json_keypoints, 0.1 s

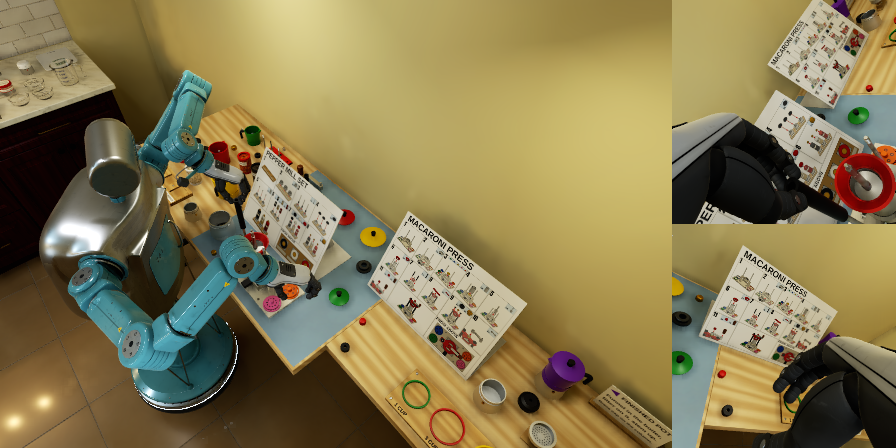R 599 -287 325, 0 0 -100, 99 17 0, 44, tips 15 17 124, 24 76 125, 6 76 125. L 406 29 336, 1 -1 -100, -99 -17 -1, 10, tips 16 -35 125, 24 -61 125, 7 -59 125. Base. Camera 695 -840 1199, 0 67 -75, 100 -1 0
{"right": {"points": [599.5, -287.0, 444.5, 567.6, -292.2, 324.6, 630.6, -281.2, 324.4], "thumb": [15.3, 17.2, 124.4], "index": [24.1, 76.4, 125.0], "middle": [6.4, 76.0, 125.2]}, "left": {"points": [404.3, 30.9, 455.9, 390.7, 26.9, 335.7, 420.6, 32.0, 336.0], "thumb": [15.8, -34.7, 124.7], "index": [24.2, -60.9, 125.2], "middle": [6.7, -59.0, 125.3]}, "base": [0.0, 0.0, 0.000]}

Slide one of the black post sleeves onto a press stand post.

{"right": {"points": [599.6, -287.2, 444.2, 567.7, -292.3, 324.3, 630.9, -281.3, 324.2], "thumb": [15.4, 17.8, 124.7], "index": [24.1, 76.6, 125.1], "middle": [6.4, 75.9, 125.0]}, "left": {"points": [404.3, 30.9, 447.9, 395.8, 27.7, 327.8, 415.5, 31.1, 328.0], "thumb": [16.3, -41.4, 122.7], "index": [22.9, -58.2, 124.5], "middle": [6.5, -55.5, 123.8]}, "base": [-0.1, 0.1, 0.000]}
